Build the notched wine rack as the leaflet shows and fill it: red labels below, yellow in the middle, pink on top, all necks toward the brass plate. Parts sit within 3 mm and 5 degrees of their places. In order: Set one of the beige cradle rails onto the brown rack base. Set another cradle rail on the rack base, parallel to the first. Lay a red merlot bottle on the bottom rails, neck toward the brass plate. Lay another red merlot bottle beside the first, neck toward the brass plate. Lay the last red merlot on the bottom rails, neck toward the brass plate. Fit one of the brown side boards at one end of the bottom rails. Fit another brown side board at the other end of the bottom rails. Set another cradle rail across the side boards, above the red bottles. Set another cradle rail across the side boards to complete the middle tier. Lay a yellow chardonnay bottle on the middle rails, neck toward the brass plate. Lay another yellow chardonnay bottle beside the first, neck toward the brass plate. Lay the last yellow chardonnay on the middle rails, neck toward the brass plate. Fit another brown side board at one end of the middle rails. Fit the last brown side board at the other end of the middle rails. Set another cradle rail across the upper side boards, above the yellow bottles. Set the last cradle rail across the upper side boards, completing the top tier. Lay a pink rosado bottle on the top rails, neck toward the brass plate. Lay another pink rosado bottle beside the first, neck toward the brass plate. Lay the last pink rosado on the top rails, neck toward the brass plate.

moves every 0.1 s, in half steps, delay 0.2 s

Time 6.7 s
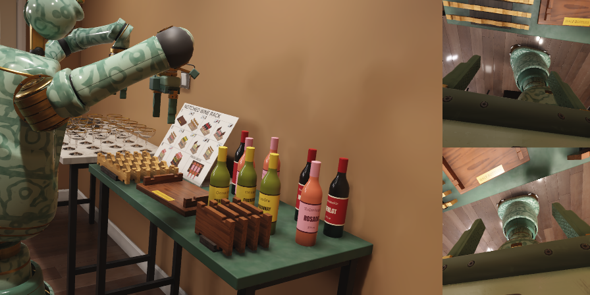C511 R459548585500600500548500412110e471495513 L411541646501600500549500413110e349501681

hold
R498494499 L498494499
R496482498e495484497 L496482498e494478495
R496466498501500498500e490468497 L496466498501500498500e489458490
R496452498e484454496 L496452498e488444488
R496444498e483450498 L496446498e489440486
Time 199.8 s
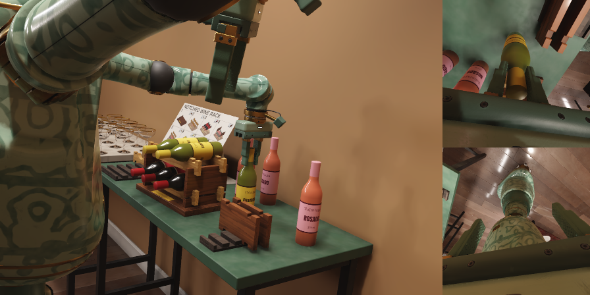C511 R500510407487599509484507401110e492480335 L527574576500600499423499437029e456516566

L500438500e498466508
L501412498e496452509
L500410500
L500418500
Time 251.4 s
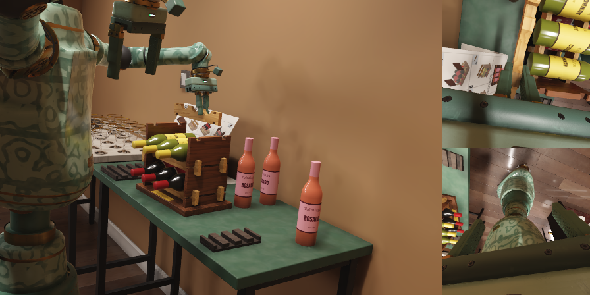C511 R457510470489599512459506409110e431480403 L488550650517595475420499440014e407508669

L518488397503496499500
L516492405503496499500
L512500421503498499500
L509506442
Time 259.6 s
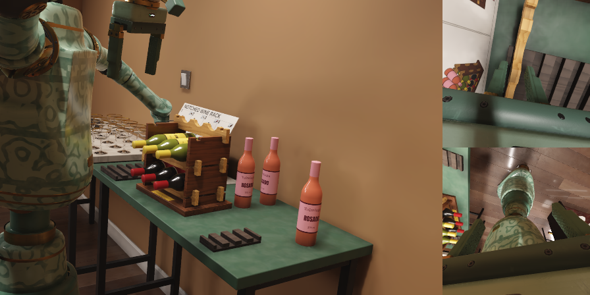C511 R457510470489599512459507409110e431480403 L452611692517596477419500442029e397515669

hold
L500498500499500502471
hold
L500500500
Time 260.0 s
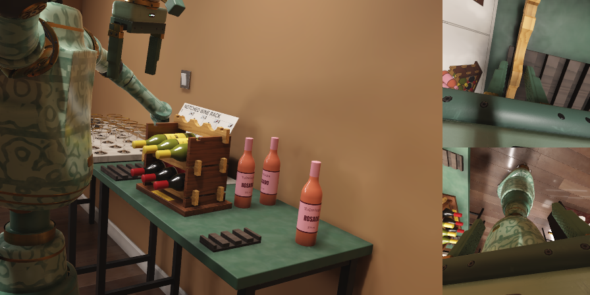C511 R457510470489599512459507409110e431480403 L452612692516596477419500441029e398516669

hold
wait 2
L500490500
L500476500
L499454502
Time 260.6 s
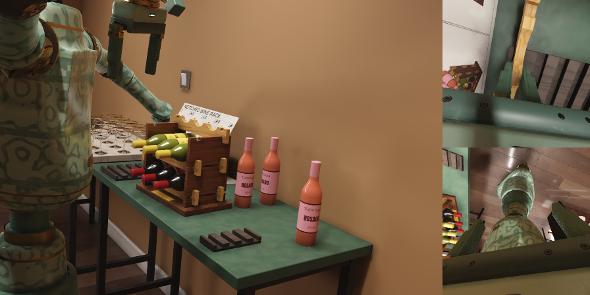C511 R457510470489599512459507409110e431480403 L452612692516596477419499442014e398515669

L500436500
L500428500
L500432500
L500448500
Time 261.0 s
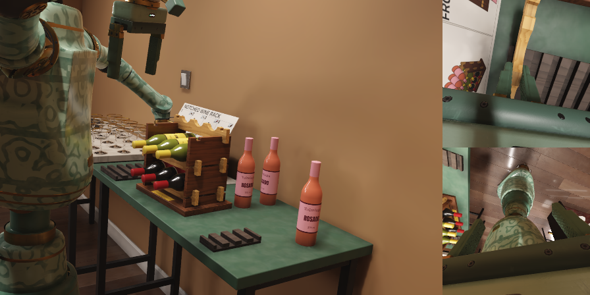C511 R457510470489599512459506409110e431480403 L452604692516596477419500442014e395510670

L500466500
L500482500
hold
hold
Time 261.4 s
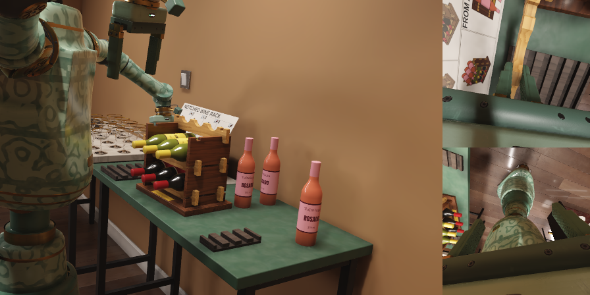C511 R457510470489599512459506409110e431480403 L452592692516596477419500442014e391503671

hold
L508494497
L518486495501500498500
L538474492499500497500
L555462489
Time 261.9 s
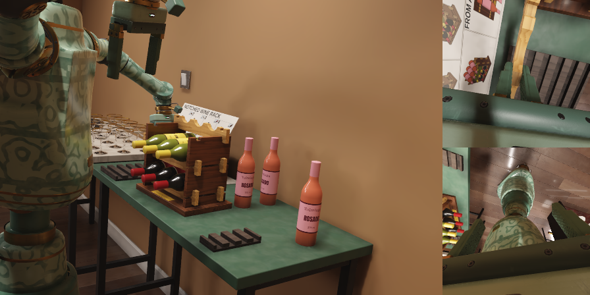C511 R457510470489599512459507409110e431480403 L454591692516596477419500442014e391503671

L572452485497500496500
L584444479498500495500
L582438469497500496500
L571436459499500497500
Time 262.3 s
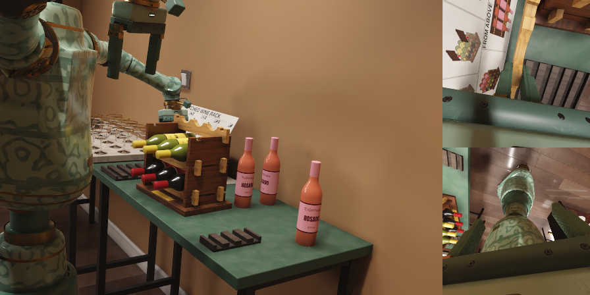C511 R457510470489599512459507409110e431480403 L466583690518595475419501442014e396507670

L553436446498502499500
L540434433
L528434420e501480503
L523434413499502502500
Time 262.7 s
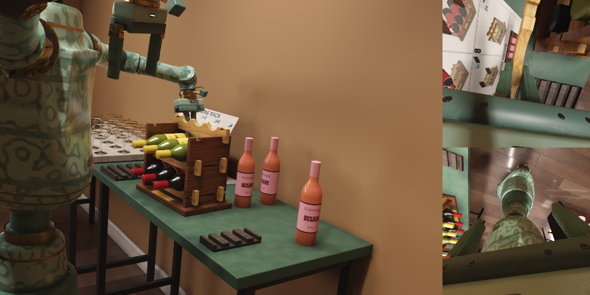C511 R457510470489599512459506409110e431480403 L479570680519595475418501442014e401508670

L519434411
L519434411500504504500
L519434411
L520436410
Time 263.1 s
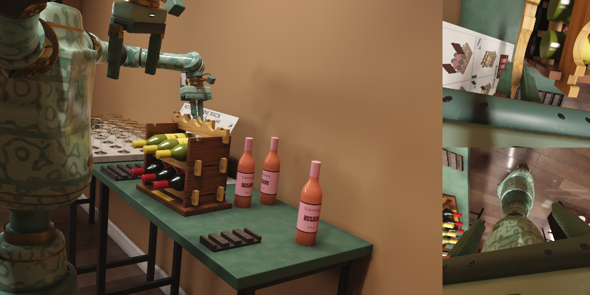C511 R457510470489599512459506409110e431480403 L484556663518595475418501443014e402505670

L516440410498502504500
L510448409
L497464407499498502500
L484482405500496500500
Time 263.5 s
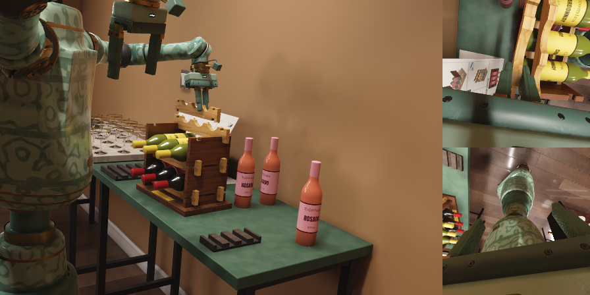C511 R457510470489599512459506409110e431480403 L487543644515596475417499444014e409505669

L469500404500494500500
L461514403500492500500
L456524404500492500500
L457526412501494498500
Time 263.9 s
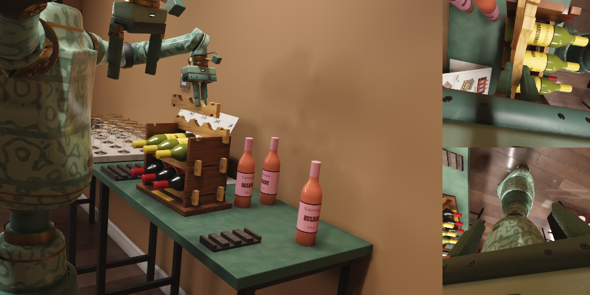C511 R457510470489599512459506409110e431480403 L483541625516596476419499441014e411506668

L462528428500494500500
L471528446500496500500
L483522467500498500500
L493516483
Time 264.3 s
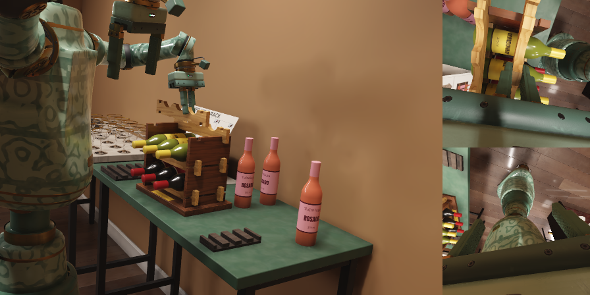C511 R457510470489599512459506409110e431480403 L475546608518596478422500437014e412507668

L496508494
hold
hold
hold
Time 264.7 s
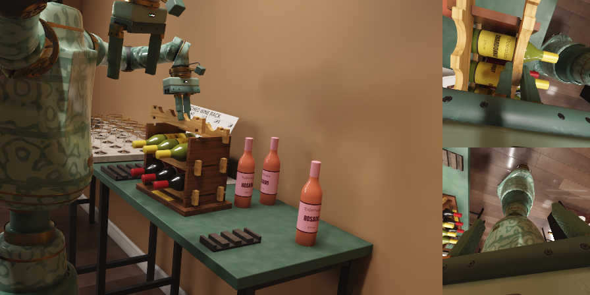C511 R457510470489599512459507409110e431480403 L473549604518596478423500437014e413508668

L499502502
L499506502502498501500
L499508502
L497508501
L497510501
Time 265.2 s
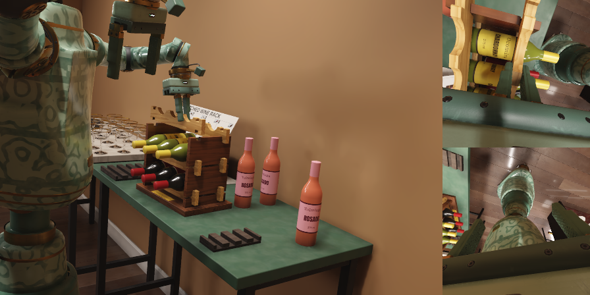C511 R457510470489599512459507409110e431480403 L473551605518596479423500436014e413509668

L497510501
L499510502
L499510502502500501500
L498510499
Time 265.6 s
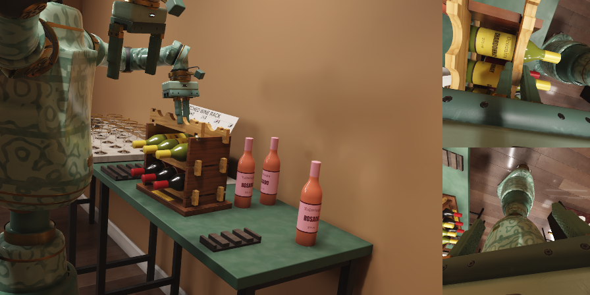C511 R457510470489599512459507409110e431480403 L473553605518596478423500436014e412509668

L498512499
L500512500
L499510502
L497508501
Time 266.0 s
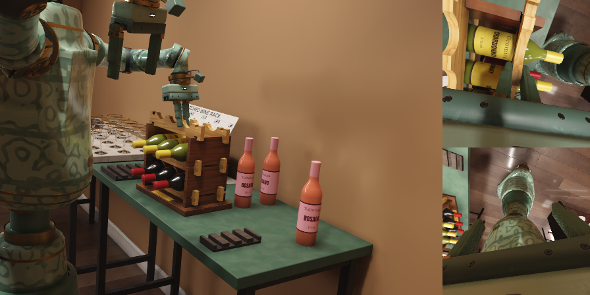C511 R457510470489599512459507409110e431480403 L473555605518596479423500436014e413510668

L498510499
L500510500
L500510500
L500506500
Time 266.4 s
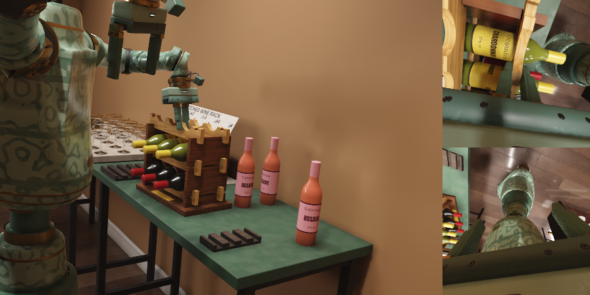C511 R457510470489599512459507409110e431480403 L473558605518596479423500436014e412511668

hold
hold
hold
L500500500
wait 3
L500498500
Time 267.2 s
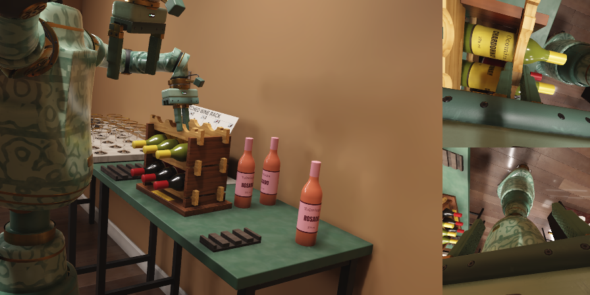C511 R457510470489599512459507409110e431480403 L473558605518596479423500436014e412511668

hold
hold
hold
L498500499500500500515
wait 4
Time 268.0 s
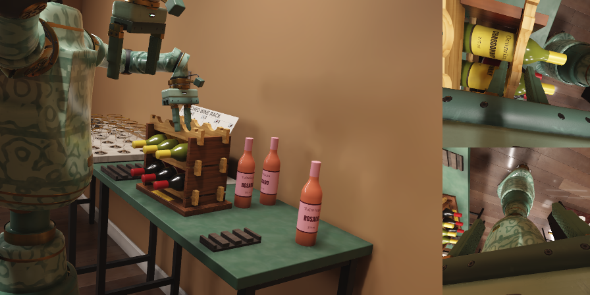C511 R457510470489599512459507409110e431480403 L473558605518596479423500436029e412511667

hold
L500494500
L500486500
L506472501
L517460502497500501500
L538452501496502504500
L555452501495504506500
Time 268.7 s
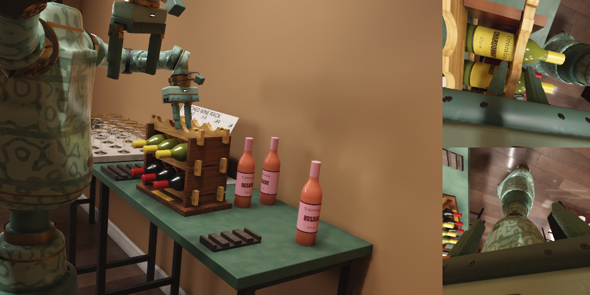C511 R457510470489599512459507409110e431480403 L474554605518596479423500436029e414510667

L575462506496504507500
L588474512499502506527
L595484520505500503500
L596492527511500501500
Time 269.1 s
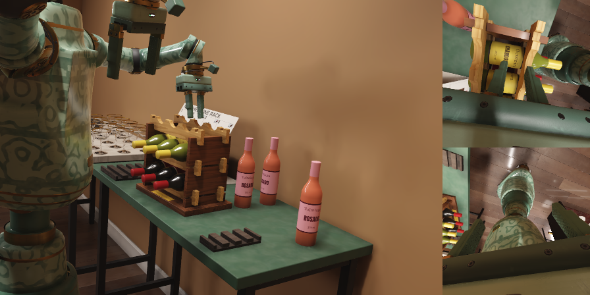C511 R457510470489599512459507409110e431480403 L487545606513596475422495438029e426510662

L595504534518500500500
L593516537521498499500
L590530531521498504500
L585538522521498508500
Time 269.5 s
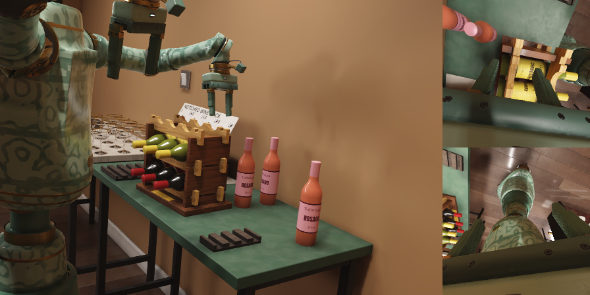C511 R457510470489599512459506409110e431480403 L507545612511598483422498438056e441509653

L572540511517498511500
L557538506513496511500
L538530503509498509500
L523520503506498505500
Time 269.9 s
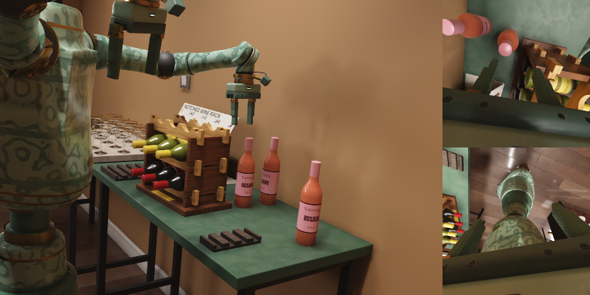C511 R457510470489599512459506409110e431480403 L522551615505600494422500437056e452510642

L511510501
hold
hold
hold
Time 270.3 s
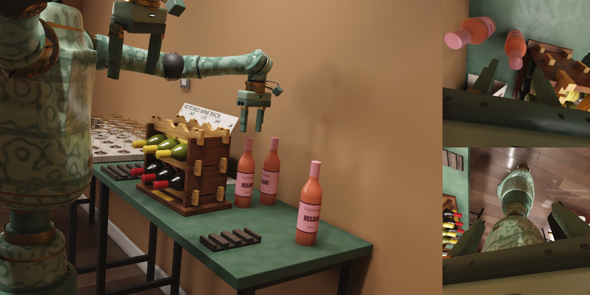C511 R457510470489599512459507409110e431480403 L528556615500600498423499436056e458510634

L500508500
L501520498503500499500
L501540498
L501556498
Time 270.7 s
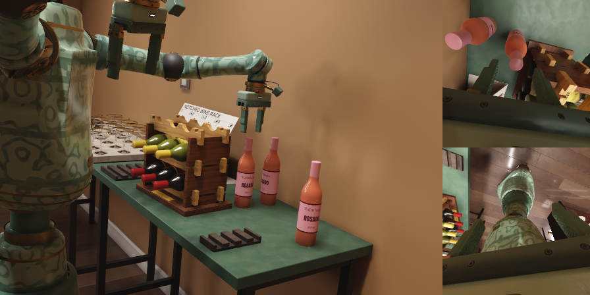C511 R457510470489599512459507409110e431480403 L528557615501600498423499436056e458511634

L500564500
L500562500
L497548501
L498530499
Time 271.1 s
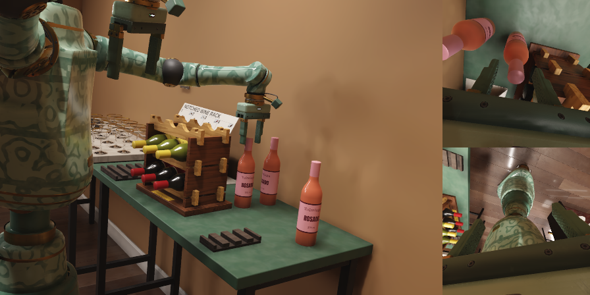C511 R457510470489599512459507409110e431480403 L529569615501600499423500436056e458518632

hold
L500502500
hold
L500500500500500500460
